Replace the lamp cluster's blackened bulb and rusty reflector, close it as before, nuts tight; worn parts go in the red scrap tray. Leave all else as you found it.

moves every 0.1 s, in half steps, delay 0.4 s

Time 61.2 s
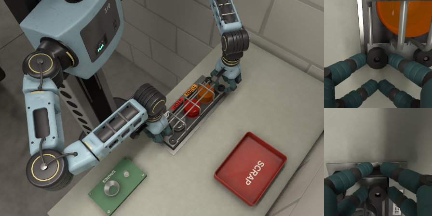C560 R486721347500600500432500573012t519484630i519513629m481519631r481480631e427666299 L549720396500600500432500573024t519519631i519479631m481492628r481508628e528659469

R500500510500552500500 L498500493498554499500t500492497r500490496
R498498496500478500500m500486495 L498498506498478499500t500492497m500508497
R497498488500412500500 L500498517500412500500
R500498480500370500500 L497498525500368500500e503498520
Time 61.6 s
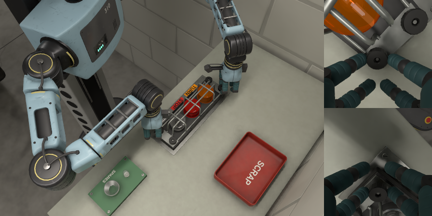C560 R485720351500600500509500600012t519485630i519513630m481519631r481481631e428667300 L551720392500600500509500600021t519518630i519480631m481491629r481509629e527659465

R504498478500352500500 L494500525500352500500
R508498479500350500500 L489498525500350500500
R510498483500358500500i500499499r500513495 L486500522500358500500t500494499i500511497m500505498r500494498
R510500490500394500500t500498501i500503501m500490497r500509497e503490500 L488500516500394500500t500498499i500504499m500502499r500498499
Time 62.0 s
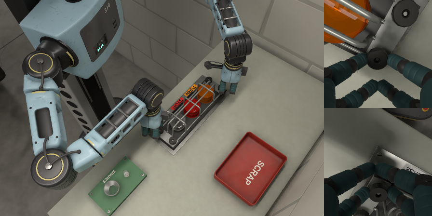C560 R485720351500600500514500599000t519490628i519504627m481519631r481482631e428667300 L551720392500600500514500599020t519517630i519481631m481494628r481506628e527659465

R504500498500446500500t500492502i500512503m500498499r500502499 L493500510500446500500t500501500i500499500m500499500r500501500
R495498506498522499500t500488503i500517504m500503500r500496500 L503498500500522500500t500503500i500497500m500497500r500503500
R488498513498588499500m500504500r500496500 L509500492500588500500t500504500i500496500m500496500r500504500e500498480
R486498519498632499500i500509502r500497500 L512498484500632500500e498498476
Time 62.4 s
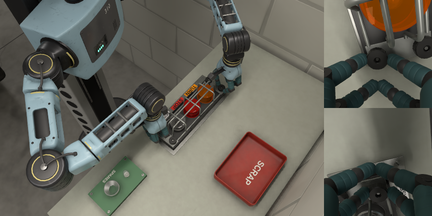C560 R486720347500600500436500577000t519490628i519504626m481519631r481482631e427667299 L549720396500600500436500577020t519517630i519481631m481494628r481506628e528659469

R488500523500648500500t500504500i500498501m500497500r500504500 L507498480500650500500t500497500i500504500m500493502r500506502e497500473
R494500525500650500500t500505500i500497500 L504498478500650500500t500497500e496500475
R497500525500642500500i500496500 L500500480500642500500t500497501m500496502r500504502e497498473
R500498517500604500500t500503500i500497500m500499500r500499500 L498500486500604500500t500497501i500499500
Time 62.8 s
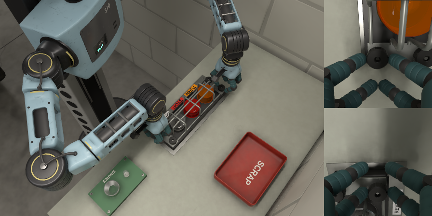C560 R486720347500600500432500573022t519480631i519518630m481521631r481479631e427666299 L549720396500600500432500573026t519520630i519478631m481491629r481509629e528659469

R500498510500554500500t500502499i500496499m500496499r500505498 L498498493500554500500t500498500i500504499m500502500r500498500
R500498497500478500500t500505498i500492497m500490497r500510497 L498498506500476500500t500496498i500510497m500508497r500492497
R498500486500412500500t500507497i500488495m500485495r500515495 L498498516500412500500t500493496i500516494m500513494r500486494
R500498480500368500500 L498498523500368500500t500492497i500515495
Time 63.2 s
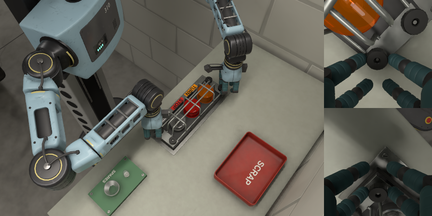C560 R485721351500600499509501600018t519483631i519518631m481520631r481480631e428667300 L551720392500600500509500600024t519519631i519479631m481486630r481514630e527659465

R503498480500352500500 L494498525500352500500t500491497i500516495m500509497r500492497e502498524
R507498480500350500500i500498499 L489498525500350500500i500515495m500507498
R510498483500358500500e497490498 L486498522500358500500t500493498i500511496m500505498r500496498
R508498489500394500500t500497501i500503502m500491497r500509497e504488501 L488498516500396500500t500498499i500504499m500501499r500498499
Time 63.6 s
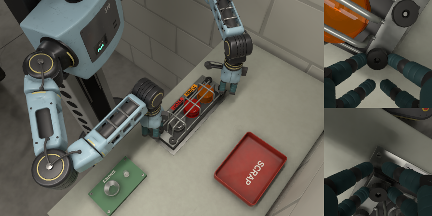C560 R485720351500600500514500599006t519488629i519510628m481519631r481482631e429668300 L551720392500600500514500599021t518518630i519481631m481492628r481508628e527659465

R504498498500446500500t500491502i500511503m500498499r500502499 L493498510500446500500t500501500i500499500m500498500r500501500
R495498506500522500500t500488503i500516504m500503500r500496500 L502498501500522500500t500503500i500497500m500496500r500503500
R488498513500588500500t500490502i500514503m500504500r500496500 L509498492500588500500t500503500i500496500m500496500r500504500
R486500519498632499500m500504500r500497500 L511500485500632500500r500503500
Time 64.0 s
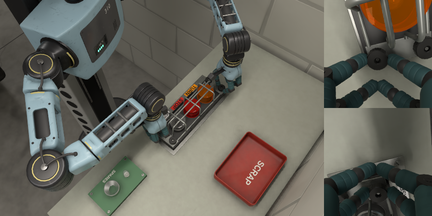C560 R486720347500600500436500577000t519491628i519505626m481518631r481482631e427667299 L549720395500600500436500577020t518518630i519481631m481494628r481506628e528659469

R488500523500648500500t500504500i500498501m500496500r500504500 L508500479500648500500t500497500i500505500m500494503r500506503e497500470
R494500525500650500500t500504500i500496500m500496500 L504498478500650500500t500496501i500505500e496496475
R498498523500642500500t500504500i500496500m500496500 L501498478498642499500i500505500e498492472
R500500517500604500500t500499500i500499500m500499500r500501500 L498498486498604499500t501500500i500502500m500499501e499498482
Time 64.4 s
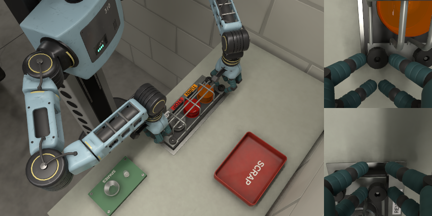C560 R486720348500600500432500573022t519480631i519518630m481521631r481479631e427666299 L549720396500600500432500573026t518520630i519478631m481490628r481509628e528659469

R500498510500554500500t500502499i500496499m500494498r500506498 L498498493500554500500t500496498i500507497m500505498r500495498
R498498499500478500500t500506498i500491497m500489496r500511496 L498498506500478500500t500493497i500513495m500511496r500489496
R497498488500412500500t500509497i500487495m500485495r500515495 L498500516500412500500t500491497i500516495m500513495r500487495
R498498479500368500500i500490496r500514495 L497498525500368500500i500514495
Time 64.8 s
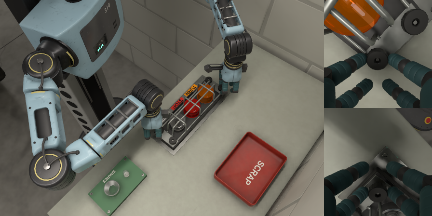C560 R485720351500600500508500600019t519482631i519518631m481520631r481480631e428667300 L551720392500600500508500600023t518519631i519480631m481485631r481514630e527659465

R504498478500352500500t500503499m500486495 L493498527500352500500t500491497i500515495m500507497e502500524
R507498480500350500500i500498499 L488498526500350500500e502496524
R510498483500358500500 L486498522500358500500t500493498i500512496m500505498r500495498e502494521
R508498489500396500500t500497501i500504502m500490497r500509497e503492500 L488498516500396500500t500498499i500504499m500501499r500498499
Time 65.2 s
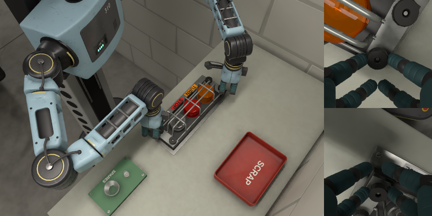C560 R485720351500600500514500599006t519488629i519510628m481519631r481482631e429668300 L551720392500600500514500599020t519518631i519481631m481493628r481506628e527659465

R502498497498446499500t500492502i500511503m500498499r500502499 L493498510500446500500t500501500i500499500m500499500r500501500
R495498506498522499500t500488502i500516504m500503500r500496500 L501498498500522500500t500503500i500497500m500497500r500503500
R488498513498588499500t500490502m500504500r500496500 L509500492500588500500t500504500i500496500m500496500r500505500
R486498519500632500500m500504500 L510500483500632500500
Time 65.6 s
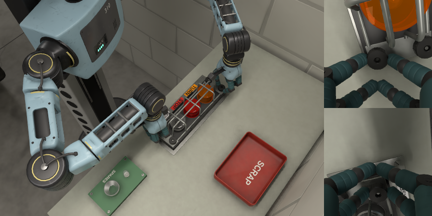C560 R486720347500600500436500577000t519490628i519505626m481518631r481482631e427666299 L550720396500600500436500577020t519517630i519481631m481494628r481506628e528658469

R488500523500648500500t500503501i500498501m500496500r500504500 L510500480500648500500t500496500i500505500m500494503r500506503
R494500525500650500500i500497500m500496500r500504500 L504498478500650500500t500496500i500505500r500505503
R498500523500642500500t500505500i500496500r500504500e516506505 L500498480500642500500i500505500e496498475
R500498517500602500500t500501500i500499500m500499500r500501500 L496498485500602500500i500503499m500500501r500500501
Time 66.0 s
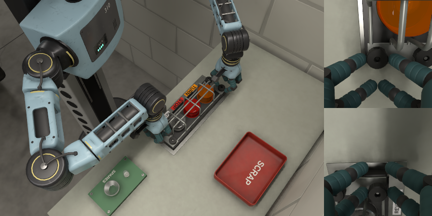C560 R486720348500600500432500573022t519480630i519518630m481520631r481478631e427666299 L549720396500600500432500573026t519520631i519478631m481491628r481509628e528658469

Rt500503498i500495498m500494498r500506498 L498498493500556500500t500496499i500509497m500506498r500493498
Rt500506497i500491496m500489496r500511496 Lt500492497i500514495m500512495r500488495
Rt500508497i500488496m500485495r500514495 Lt500491497i500515495m500512495r500488495
Ri500491497 Lt500490497i500516494m500510496r500491496
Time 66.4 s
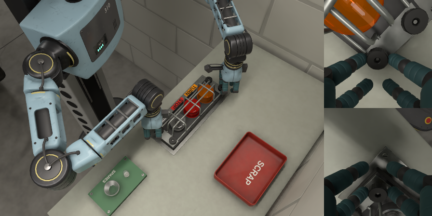C560 R485720351500600500509500600019t519482631i519518631m481520631r481480631e428668300 L551720392500600500508500600023t519519631i519480632m481486631r481514631e527659465

Rm500486495r500513495 Lt500491497
R499498502500496500500t500501500 L498498503498494499500
R499498494500460500500i500499500 L498498509498458499500
R497498488500414500500 L500498517500414500500
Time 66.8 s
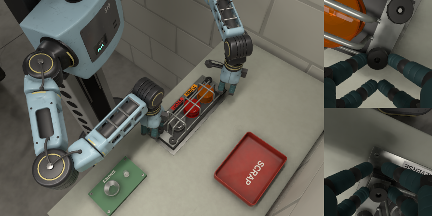C560 R485720352500600500532500595005t519488628i519510628m481519631r481482630e429668300 L550720391500600500533500595020t519518630i519481631m481493628r481506628e527659464

R499498482501374498500 L498498523500376500500e503498517
R503498480501356498500 L494498525500356500500e502500521
R507498480500350500500 L489498525500350500500e501500526
R510498483498356499500 L486498522500356500500t500493498i500513496m500505498r500495498e501500523
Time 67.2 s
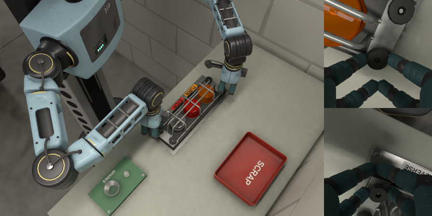C560 R485720352499600500527500596000t519491628i519506626m481519631r481482630e429668300 L551720391500600500527500596020t519517630i519481631m481494628r481506628e527659465

R510498490498392499500t500497501i500503501m500490497r500510497 L488498516499392502500t500497499i500505498m500502499r500498499e502500511
Rt500492502i500510503m500497499r500502499 Lt500501500i500499500m500499500r500501500
R496498505500516500500t500488502i500516504m500503500r500497500 L502498501500516500500t500503500i500497500m500497500r500503500
R489498512500582500500t500490502m500504500r500496500 L508498493500582500500t500504500i500495500m500496500r500504500
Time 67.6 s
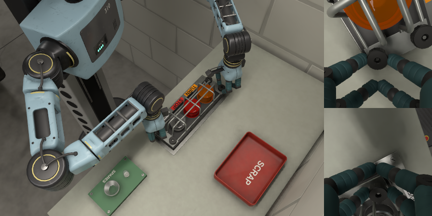C560 R485720348500600501455499589000t519491628i519506627m481518631r481482630e427666299 L550720395501600500455500589020t519517630i519481631m481494628r481506628e528659468

R486500519500628500500i500509502m500504500 L511500485500628500500
R488500523500646500500t500503501i500497501m500496501r500503501e508504503 L507500480500648500500t500496500i500505500m500494503r500506503e498498472
R492500524500650500500i500496500m500496500 L504498478500650500500t500496501i500505500e497498470
R497498525500644500500t500505500i500495500m500495500r500504500 L501498478500644500500t500496500i500505500e496494475
